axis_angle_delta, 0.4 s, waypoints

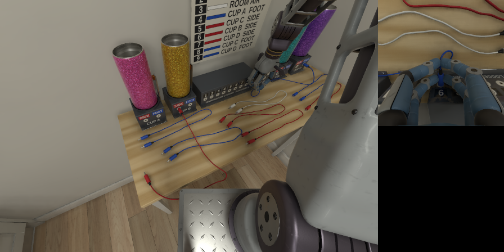R 855 -136 48, 2 1 -100, -44 90 0, 0, tips 19 -7 144, 18 6 144, -18 11 146, -18 -12 146. Base. Head 0 55. Camera 304 190 493, 58 0 -82, 0 -100 0

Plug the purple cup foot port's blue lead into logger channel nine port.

position: -0.7 -0.7 1.8; rotation: 0.00 0.01 -1.00 10.7; gripper: 2.0; thumb: -0.1 -1.2 0.3; index: 0.0 1.3 0.3; middle: 0.0 0.9 0.1; ring: 0.0 -0.7 0.1
base: 0.0 0.0 0.0
